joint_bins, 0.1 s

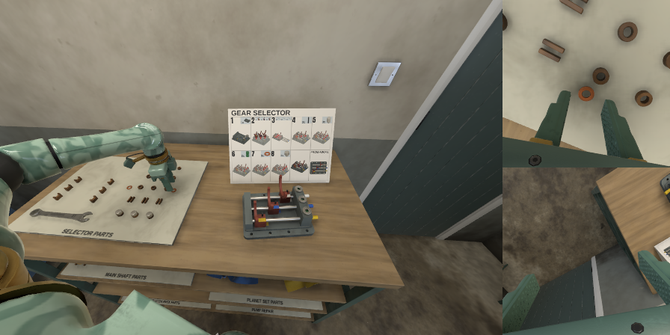R joints 142 31 -119 44 -128 156 122, 516 -368 481, 0 0 -100, 0 100 0, 110. L joints 75 75 -83 93 112 -92 -13, 434 479 51, 0 0 -100, 85 52 0, 36. Torso joints 361. Base. Camera 136 30 525, 70 27 -66, 36 -93 0

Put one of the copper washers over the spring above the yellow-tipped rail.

128 128 128 128 128 128 128 255 125 127 128 126 125 132 126 82 128 128 128 128
